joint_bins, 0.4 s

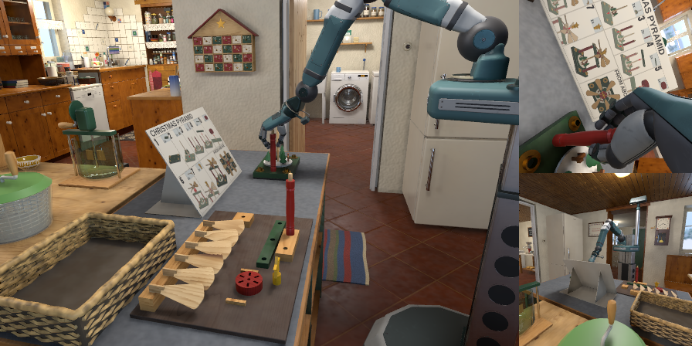R joints -8 56 99 -18 -32, 669 84 137, 20 -29 -93, 84 55 1, 21, tips 15 28 124, 24 64 125, 7 63 125. Torso joints 800. Base. Camera -15 1165 479, 54 -77 -34, -83 -56 -3

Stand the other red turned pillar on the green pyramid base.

128 128 128 128 128 92 128 126 128 127 131 128 128 131 128 128 128 128 128
